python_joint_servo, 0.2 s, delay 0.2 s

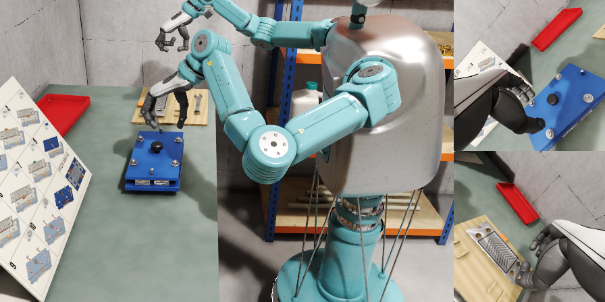R joints 83 41 -41 88 60 -89 15, 637 -273 177, 0 0 -100, 96 27 0, 15, tips 17 26 106, 17 68 108, 6 44 74. L joints 79 41 -46 112 51 -101 50, 567 211 155, -1 0 -100, -100 0 1, 45, tips 15 -17 124, 24 -76 125, 7 -77 125. Torso joints 205. Base. Camera 377 1194 635, 4 -87 -49, -100 -7 5
right.servo_j([1.453, 0.723, -0.707, 1.542, 1.041, -1.553, 0.269])
right.gripper.move(0.015)
right.move_thumb(0.017, 0.026, 0.106)
right.move_index(0.017, 0.068, 0.108)
right.move_middle(0.006, 0.044, 0.074)
left.servo_j([1.386, 0.717, -0.797, 1.959, 0.882, -1.767, 0.869])
left.gripper.move(0.045)
left.move_thumb(0.015, -0.017, 0.124)
left.move_index(0.024, -0.076, 0.125)
left.move_middle(0.007, -0.077, 0.125)
torso.move(0.205)
base.move(0.000, 0.000, 0.000)

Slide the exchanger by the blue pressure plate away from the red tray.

left.servo_j([1.315, 0.628, -0.883, 1.837, 0.732, -1.636, 0.870])
left.gripper.move(0.046)
left.move_thumb(0.015, -0.016, 0.124)
left.move_index(0.024, -0.077, 0.125)
left.move_middle(0.007, -0.077, 0.126)
